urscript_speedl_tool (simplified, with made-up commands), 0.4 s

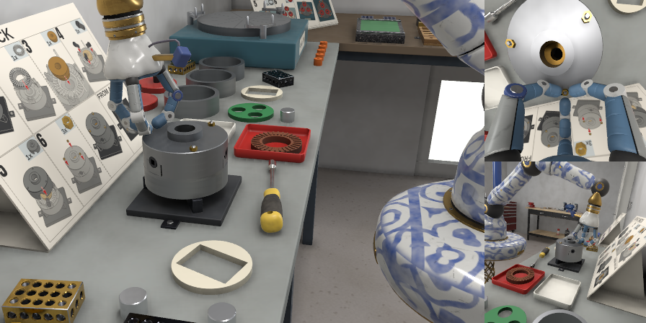R -144 313 782, 15 99 -3, -84 11 -53, 14, tips 0 -15 133, 13 7 133, -14 8 133. Base. Camera 426, 0 42 91, 100 0 0

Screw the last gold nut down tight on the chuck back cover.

speedl(in_tool([-0.001, 0.001, 0.006, -0.02, 0.00, -1.99]), a=5)
rq_move(249)
set_thumb([0.000, 0.013, 0.000])
set_index([-0.013, -0.005, 0.000])
set_middle([0.013, -0.008, 0.000])
set_base([0.000, 0.000, 0.000])
